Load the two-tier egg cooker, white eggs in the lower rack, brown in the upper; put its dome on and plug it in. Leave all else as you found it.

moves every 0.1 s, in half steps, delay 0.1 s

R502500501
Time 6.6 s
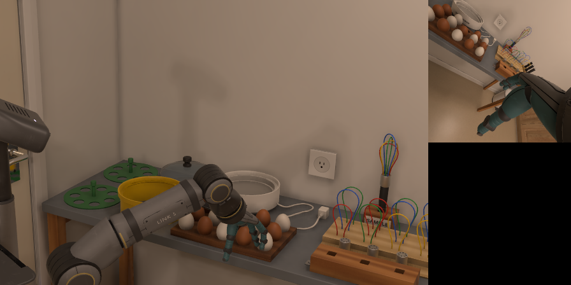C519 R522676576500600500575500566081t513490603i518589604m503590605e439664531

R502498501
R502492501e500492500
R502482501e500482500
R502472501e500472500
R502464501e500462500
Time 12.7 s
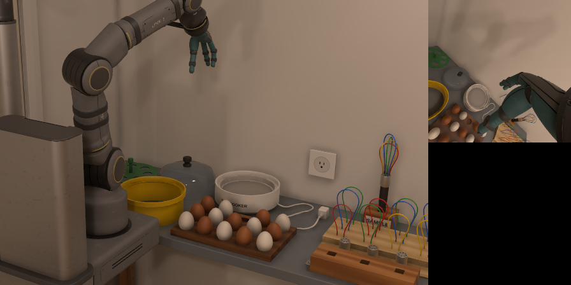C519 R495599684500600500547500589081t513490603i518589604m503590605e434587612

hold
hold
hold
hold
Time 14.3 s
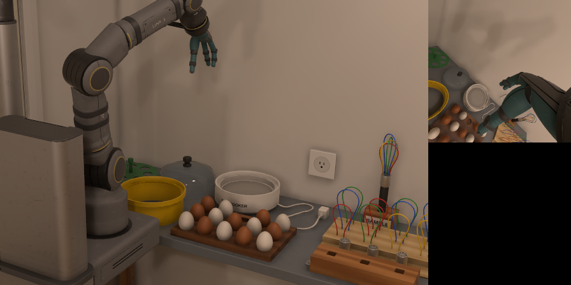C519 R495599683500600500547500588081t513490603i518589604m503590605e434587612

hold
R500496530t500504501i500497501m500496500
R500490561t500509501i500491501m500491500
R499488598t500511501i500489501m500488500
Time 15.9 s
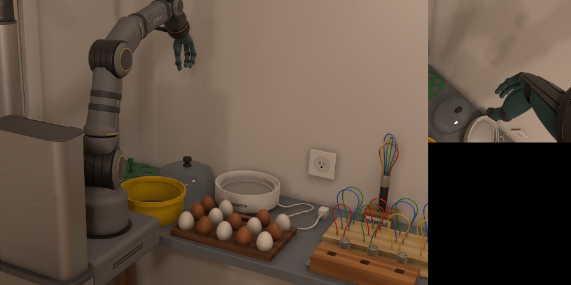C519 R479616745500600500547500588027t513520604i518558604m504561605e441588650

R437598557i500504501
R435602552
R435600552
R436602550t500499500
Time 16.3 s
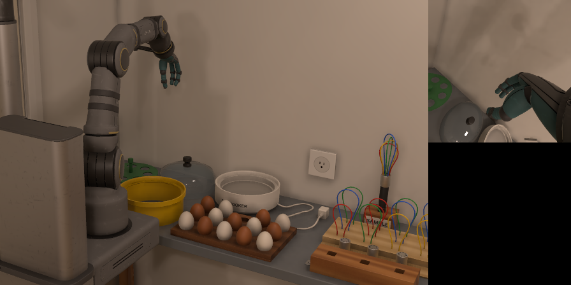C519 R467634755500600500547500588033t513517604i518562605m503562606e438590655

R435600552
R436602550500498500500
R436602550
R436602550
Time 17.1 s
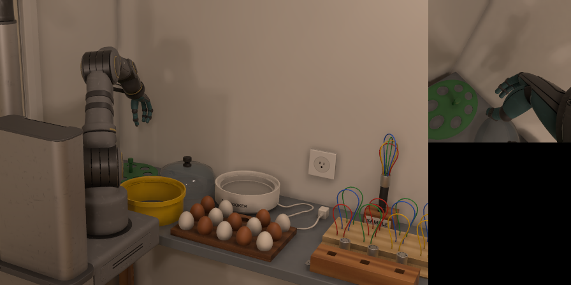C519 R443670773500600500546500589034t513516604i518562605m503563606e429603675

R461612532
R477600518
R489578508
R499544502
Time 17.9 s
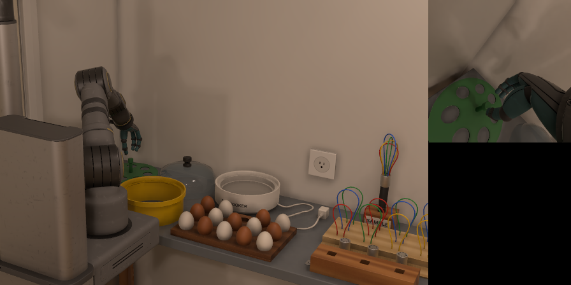C519 R436694779500600500546500589034t513516604i518562605m503563606e424614683

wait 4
R503498499
hold
hold
R502516496
R501536494t500503500i500497500m500496500
R501548494t500505500i500495500m500494500
R502544496t500505500i500495500
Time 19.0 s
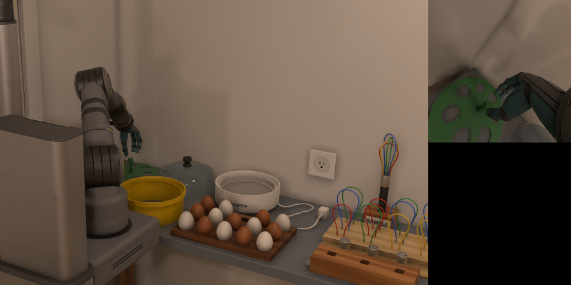C519 R436697778500600500546500589031t513517604i518561605m504561606e424615684

R501528498t500504500i500495500m500494500
Rt500504500i500495500m500494500
Rt500504500i500495500m500494500
Rt500504500i500494500m500494499
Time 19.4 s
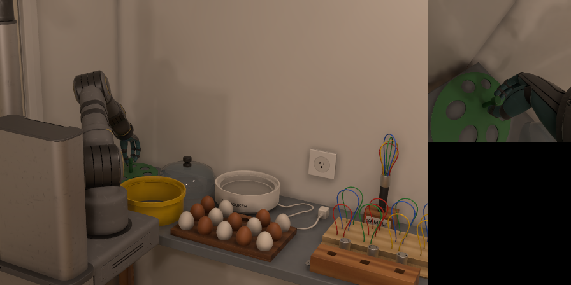C519 R436702778500600500546500589019t513522604i518555606m504553606e423617685

Rt500504500i500494500m500494499
Rt500504500i500494500m500494500
Rt500501500i500498500m500499500
R503500499t501509497i500495497m500498498
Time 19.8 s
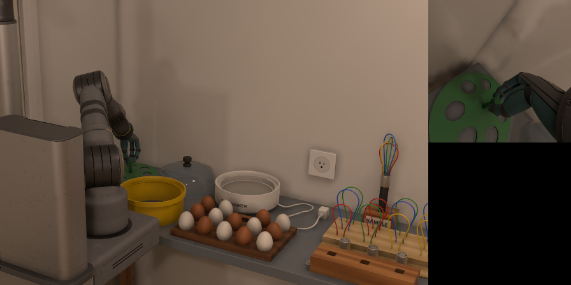C519 R436702778500600500546500589012t513524605i518549606m503549606e423617685

R503500499t501517494i499491496m500496497
Rt502522492i499488495m500494497
Rt501514496i499492497m500495498
R503494499t501513496i500491497
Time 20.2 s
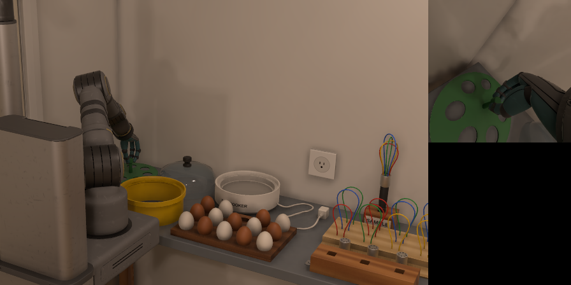C519 R436702778500600500546500589010t513527604i518549605m503549605e423617685

R503470499
R504442497
R510408494
R520390488
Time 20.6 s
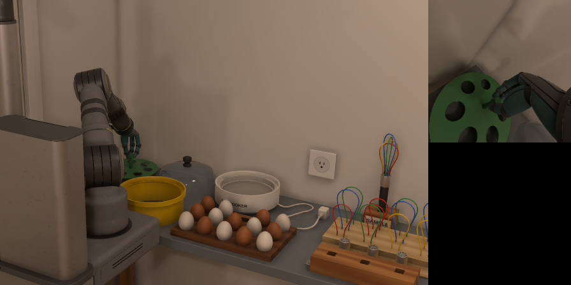C519 R437694778500600500546500589010t513526604i519549605m503549605e424613683

R541384478t501515495i498490496
R559394468t501517494i498489496m501494497
R584416456499508502500t502519493i499488495m501493497
R597440447499516502500
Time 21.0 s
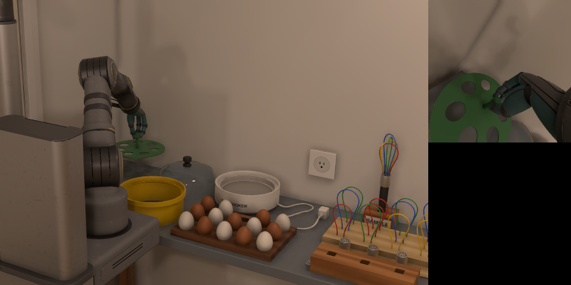C519 R446675773500600500547500588010t513527604i518549605m503549605e430602674

R610464440498520499500
R611478438498518499500i498488495
R614488437498516499500
R615490438500514500500
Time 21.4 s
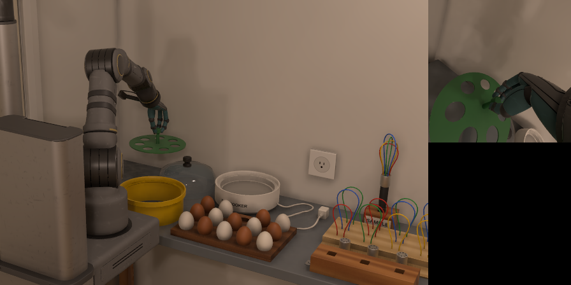C519 R465670762500600500557500582010t513527604i518549605m503549605e436596667

R616492436500514500500
R614492435500514500500t501512496i500492497m501495497
R614492435498514499500
R614490437498516499500t501514496i500491497
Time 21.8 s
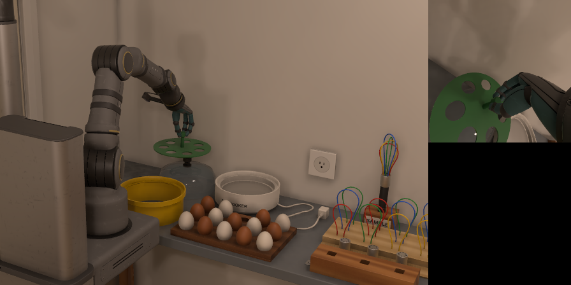C519 R486669751500600500563500577010t513526604i518549605m504549605e442593662

R614490437498516499500t501513496i499492497m500495498
R614490437500516500500t501515495i499491497m500494498
R614492437500514500500t501513496i499492497m500495498
R614492437500514500500t502515495i499490496m500494497
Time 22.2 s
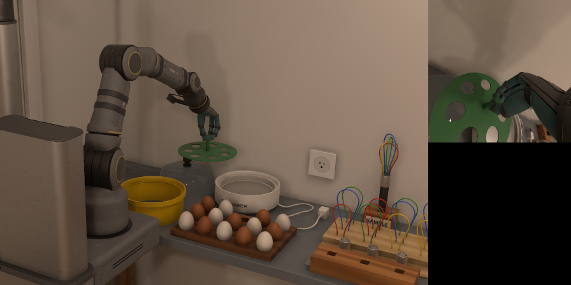C519 R506667739500600500571500571010t513526604i518549605m504549605e448592659

R614496437500516500500t502517494i499489496m500493497
R611504438500518500500t502519493i499488495
R598532445500514500500
R582558455m501493497
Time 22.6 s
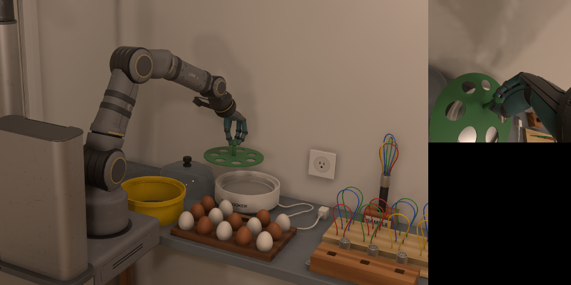C519 R525668729500600500577501564010t513527604i518549605m503549605e455594658

R553572471500504500500
R528566485t501512496i499492497m501495498
R507542495
R501520498
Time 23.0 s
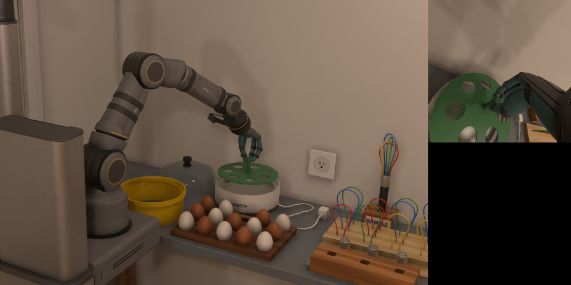C519 R532680725499600500578501562010t513526604i517549605m504549605e461598661

Rt501513496
hold
hold
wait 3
R499514502502500496500
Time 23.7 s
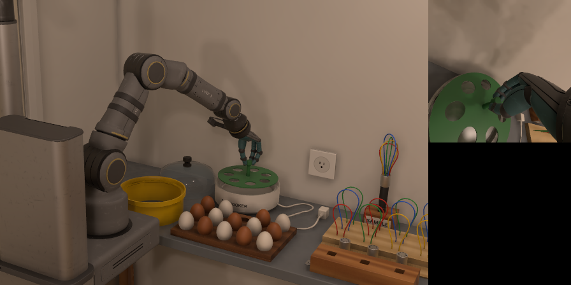C519 R532681725500600500578500562011t513526604i517549605m504549605e461598661

R496528503503500495500
R496536503
R497530501
R500522500
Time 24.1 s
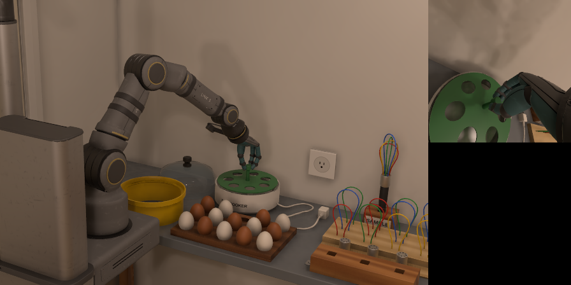C519 R532686725502600501578498562011t513526604i517549605m504549605e461599662

R501516498t501510497i500494498m500496498
R500512500t500503499i500498499m500499499
Rt500499500i500501500m500501500
Rt500499500i500501500m500501500
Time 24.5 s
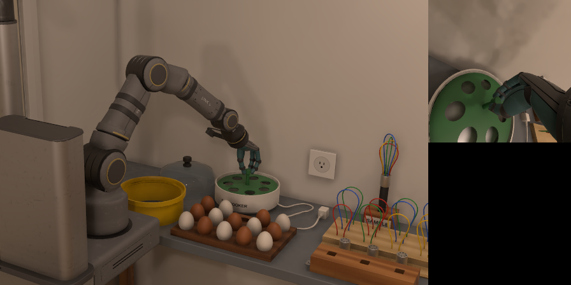C519 R532688725502600501578498562013t513525604i518550605m504550605e462600663

Rt500498500i500502500m500502500
Rt500498500i500502500m500503500
Rt500494500i500507500m500508500
Rt500493500i500509500m500509500
Rt500496500
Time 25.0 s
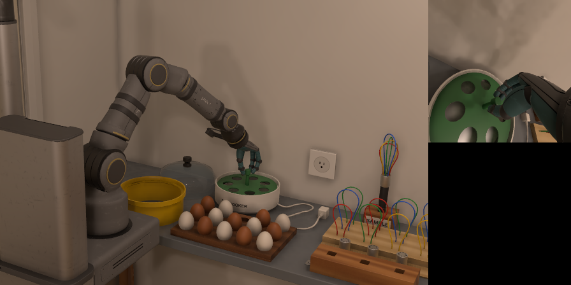C519 R532688725502600501578498562025t513520604i518556605m504557605e462600663

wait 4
R500500500
hold
hold
R505478491
R509460478t500497500i500503500m500503500
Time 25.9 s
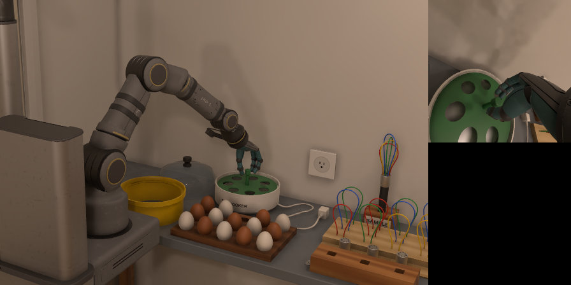C519 R532688725502600501578498562030t513518604i518560605m504561605e462599663

R523460447500502500500t500492500i500508500m500508500
R534482416500504500500t500489500i500511500m500510500
R545502395499506502500i500508500m500508500
R547512387
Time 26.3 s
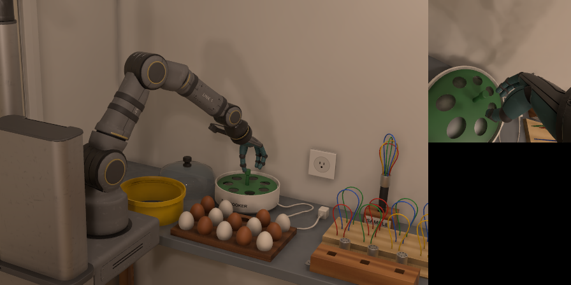C519 R536683715502600501579498561046t513510604i518569605m504569605e463596654

R547516387499504502500
R547518387499504502500
R546518389499506502500
R546518389
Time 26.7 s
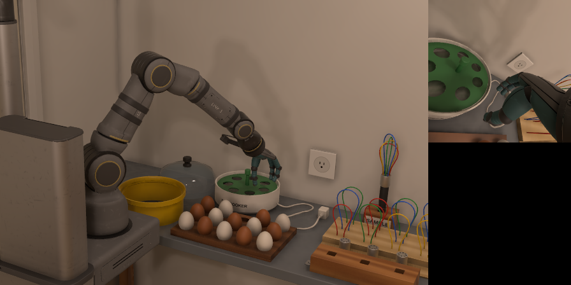C519 R544686695501600500581499559052t513507604i518571605m503571605e469595643

R546518389499506502500
R543520394
R533528418500504500500
R522534448500502500500
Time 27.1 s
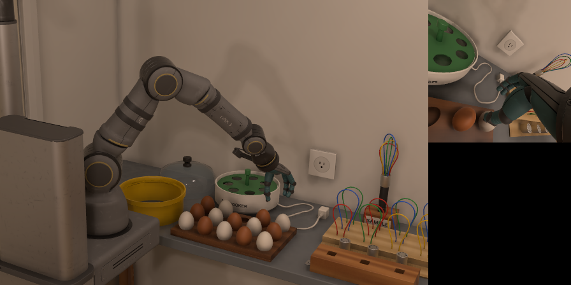C519 R552689675500600500582500557052t513507604i518571605m503571605e474597632

R509528478
hold
hold
hold
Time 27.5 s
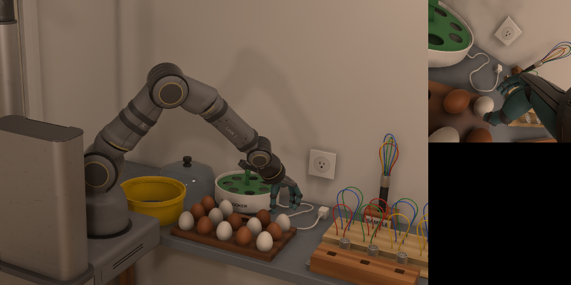C519 R554694671500600500583500556052t513507604i518571605m503572605e477599630

hold
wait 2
R502524501
R502546501t500504500i500497500m500497500
R503562499t500506500i500495500m500495500
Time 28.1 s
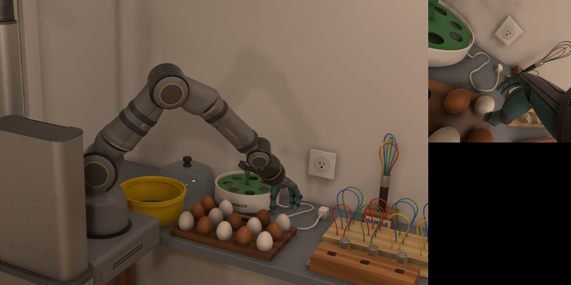C519 R554697671500600500583500556051t513507604i518571605m503571605e479600630

R503558499t500506500i500495500m500495500
R500540500t500505500i500495500m500495500
Rt500504500i500495500m500495500
Rt500504500i500495500m500495500
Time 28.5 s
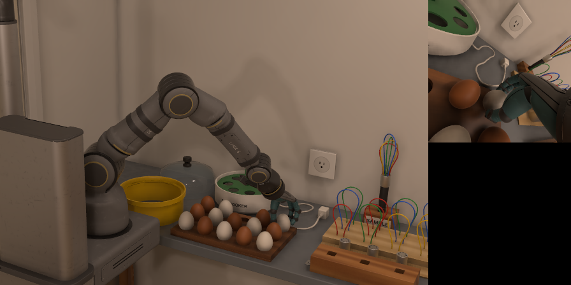C519 R554705671500600500583500556039t513513604i518565605m504565605e483604628

Rt500499500i501500500m500495500
Rt500501500i500499500m500499500
Rt501506499i500496499m500499499
Rt501509499i499494499m500499499
